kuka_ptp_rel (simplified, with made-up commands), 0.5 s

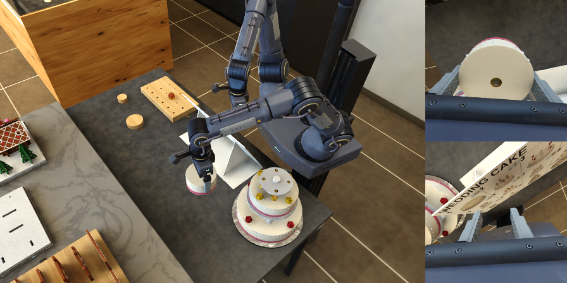R joints -38 14 -6 123 -19 56 61, 312 -89 314, 0 0 -100, -29 -96 0, 46. L joints -18 44 -9 68 -14 73 10, 573 135 323, -1 0 -100, -10 -100 0, 105. Torso joints 587. Base. Camera 830 731 1235, -30 -59 -75, -90 44 0

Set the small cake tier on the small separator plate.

R: PTP_REL {A1 -0.30, A2 -0.47, A3 0.12, A4 0.44, A5 -0.09, A6 0.04, A7 0.44}
L: PTP_REL {A1 -0.20, A2 -0.60, A3 -0.04, A4 0.80, A5 -0.08, A6 -0.30, A7 0.18}
L: GRIP(100.4)
SET_base({forward -25.2, left -6.4, turn_left 3.59})
